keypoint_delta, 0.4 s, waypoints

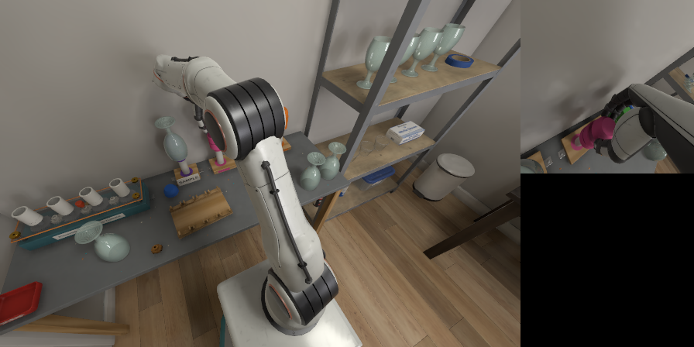R -203 516 703, -2 100 -3, 57 3 82, 51, tips 22 30 177, 34 102 178, 9 102 177, -15 61 79, -31 59 72. Base. Camera 763, 0 76 65, 100 0 0

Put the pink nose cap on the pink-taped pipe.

R499519497510502517494498494t505547484i497474493m499478492r500500500l501500500 B500500500
